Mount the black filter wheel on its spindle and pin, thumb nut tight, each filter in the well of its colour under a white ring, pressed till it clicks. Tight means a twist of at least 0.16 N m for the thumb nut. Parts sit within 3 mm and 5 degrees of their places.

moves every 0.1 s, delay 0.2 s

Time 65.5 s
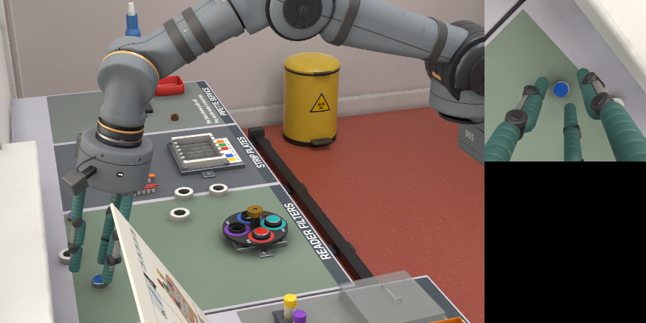C525 R448650480477597493407476473043e519557495

R499505500
R498509499
R498509499
R498507499
R499506500
R499504500
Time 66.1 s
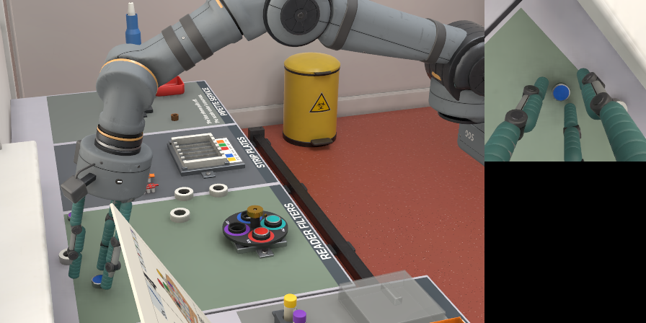C525 R447653480477597493407476473043e518559495

hold
hold
R500500500501500500484
hold
R500501499500500500500
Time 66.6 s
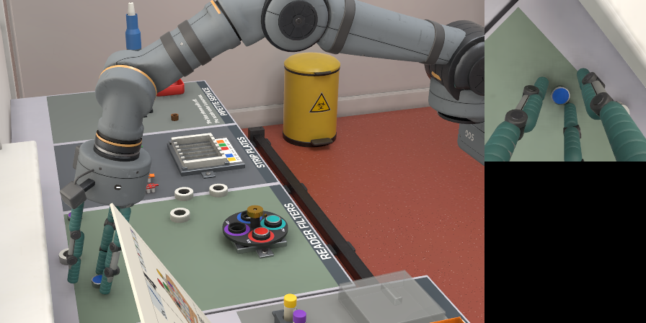C525 R447655480477597493407476473043e517560495

hold
hold
hold
hold
hold
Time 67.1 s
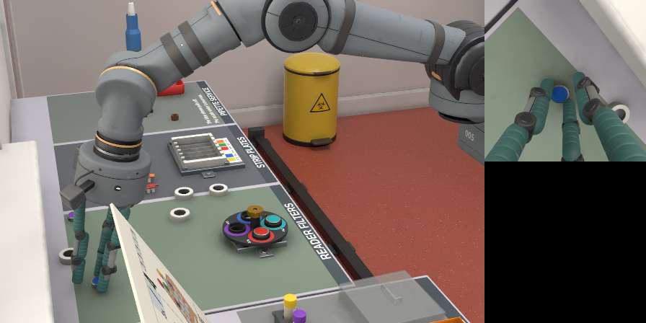C525 R447655480477597494407476473030e517561494

R500490500
R501477501
R503463503500503500500
R508456506500507499500
R520464515500514498500
R533477526500520497500
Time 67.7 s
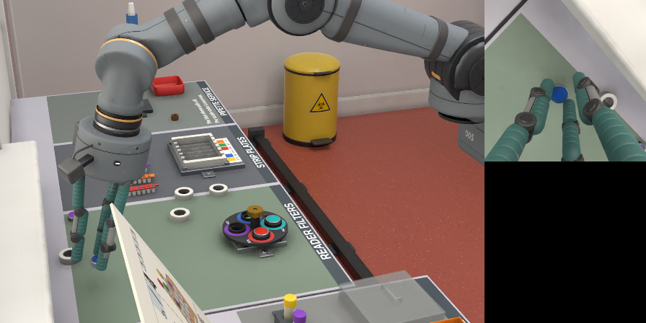C525 R447643481477597494406476476030e519555495

R541488532500525497500
R544496534500529497500
R545501535501532497500
R545501535502532498500
R545501535502532499500
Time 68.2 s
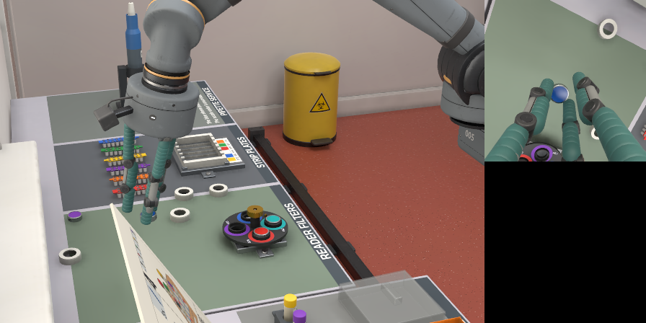C525 R467634495480598503404480519030e533536497

R545501535502532500500
R545501535502530500500
R544502534502527500500
R538507531502522501500
R531513525502517501500
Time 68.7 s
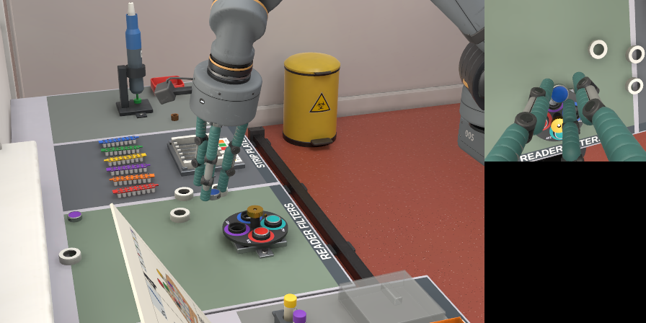C525 R491634513484598515429478567030e548527499

R520519516502510500500
R511521508502505499500
R504519503501502499500
R501514501
R500508501
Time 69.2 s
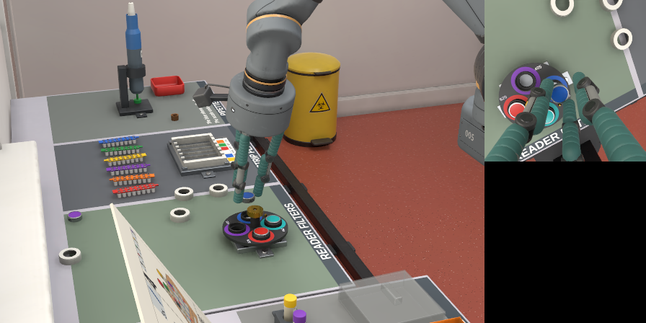C525 R504642522487597520446476581030e553526501

R500505500
hold
hold
hold
R501502499
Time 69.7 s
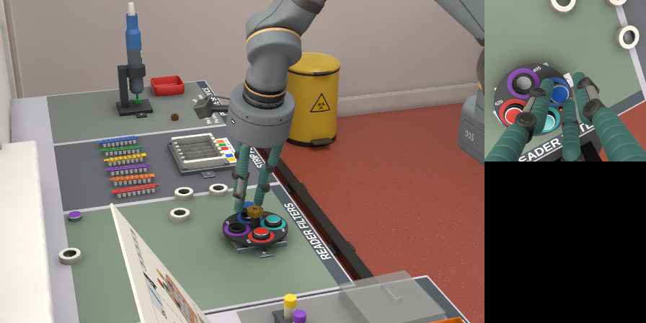C525 R504646523487597520446476581030e550529501

R502505497
R502506497
R501505498
R500503499
R500502500500500500505
hold
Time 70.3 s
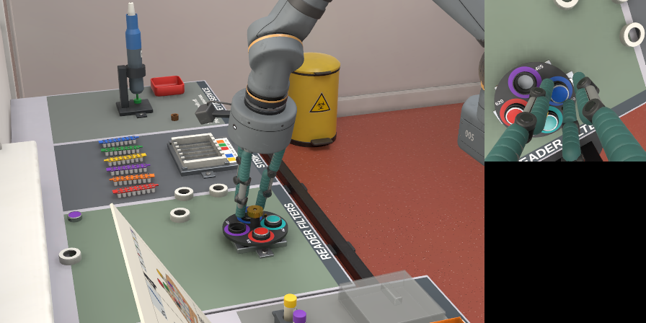C525 R504648522487597520446476581030e550530500

R500501500
hold
hold
hold
R494494501500499500508
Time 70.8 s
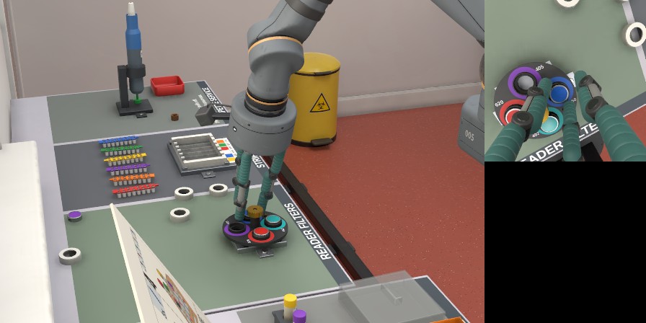C525 R504649521487597520446476581035e550530500

R485489501500497500500
R470491502499492500500
R456495503499486500500
R448499504499482500500
R447500504499479501500
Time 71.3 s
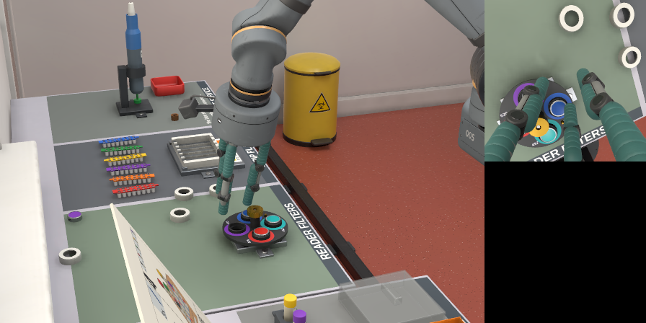C525 R498646522486597519441476577043e547530502

R447500504499476502500
R446499504499475503500
R444500504500474504500
R445500504500474504500
R446499503501476505500
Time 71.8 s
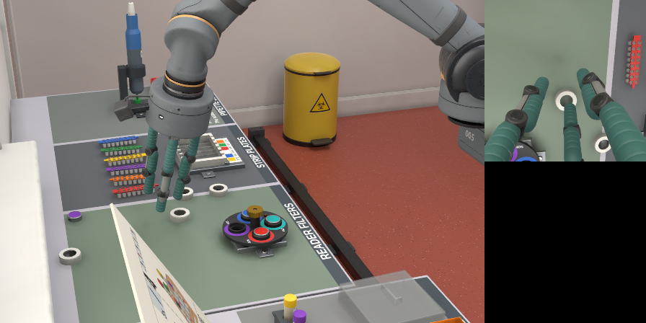C525 R466645525478597511414476545043e531538510

R448499504501478505500
R453500503501482504500
R459502503500486504500
R468504502500490504500
R476505502500494503500
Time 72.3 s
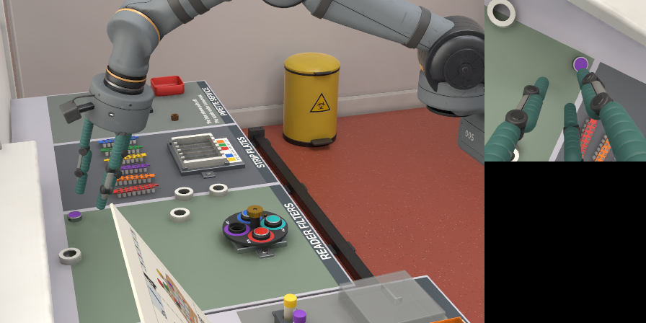C525 R441645527471596503405471510043e517552520

R484507501500497502500
R491508501
R496507500500499501500
R498504500
R499502500
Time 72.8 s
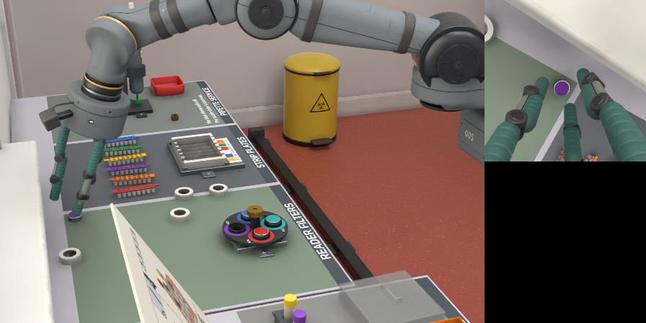C525 R430649528468595500405468500043e511565524

hold
hold
hold
R499505501
R497510502
R496511501500501500500
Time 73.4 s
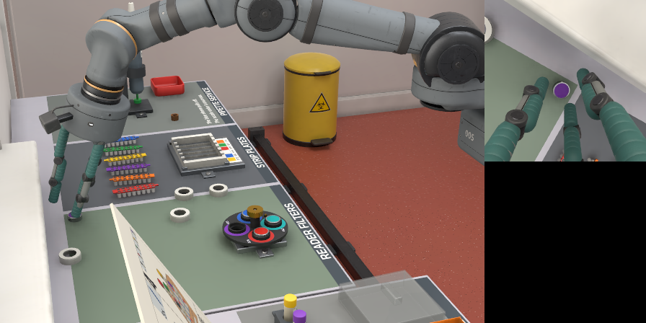C525 R429650528467595500405467499043e511566524

R497508501
R498505500
R498504500
hold
hold
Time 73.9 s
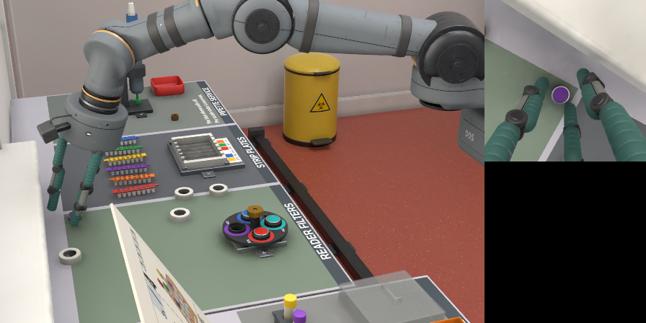C525 R428654529468595500405468500043e509571525

hold
R500500500500500500484
R500501500
hold
hold
hold
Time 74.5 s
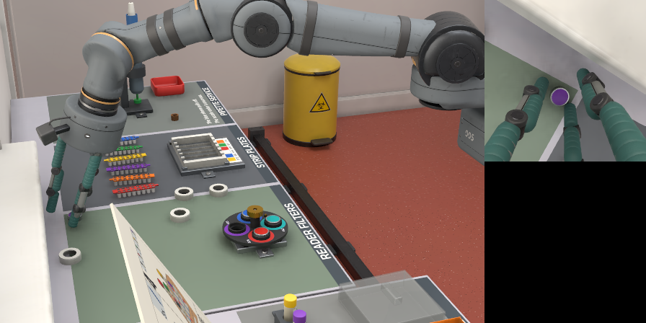C525 R428655529467595500405467500043e509572525

hold
hold
hold
hold
hold
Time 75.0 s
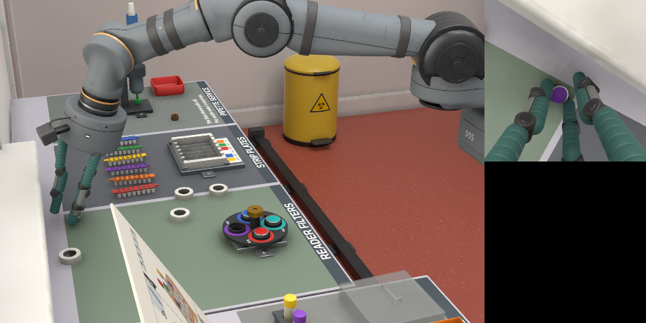C525 R428655529467595500405467500030e509572525

R506494499500500500507
R514489496500499500500
R528488493e517459486
R540491490501498500500
R548494488
R551495488501498499500
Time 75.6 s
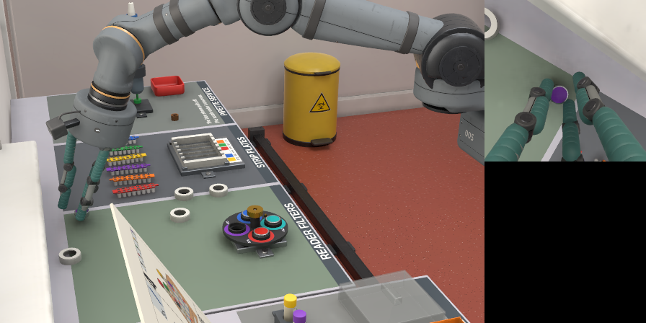C525 R434651527467594499406467499030e513560522

R551496488500497498500
R551496487500497498500
R550496487500497498500
R550495487500496498500
R549496488500496498500
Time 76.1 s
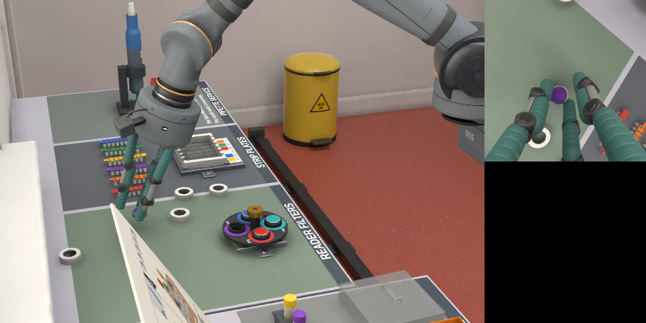C525 R460648520466594499406466495030e529539514

R548496488500497499500
R542497489500498499500
R536498491500498499500
R529500493
R522501495
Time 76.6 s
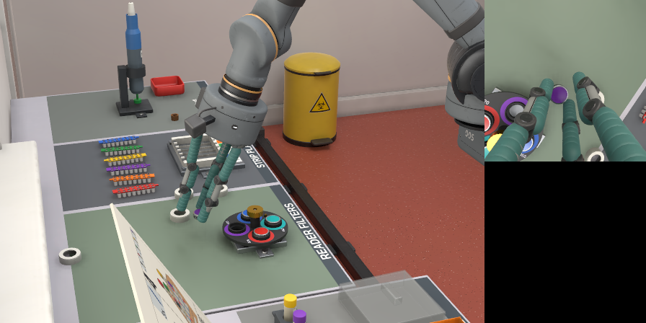C525 R486645513466594497407466489030e544527509

R516503496
R511503497
R507504498
R503504500
hold
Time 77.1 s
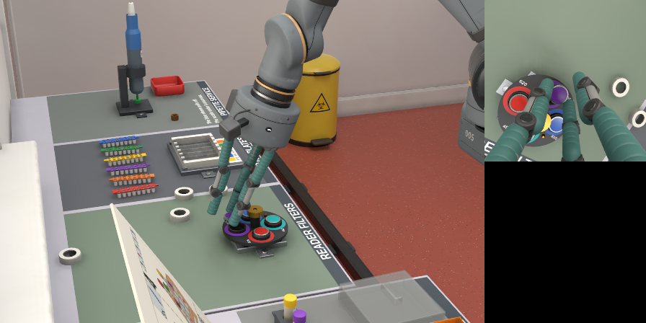C525 R497645510467594497406467488030e552526505

hold
R499500500500499500500
hold
R500500500
hold
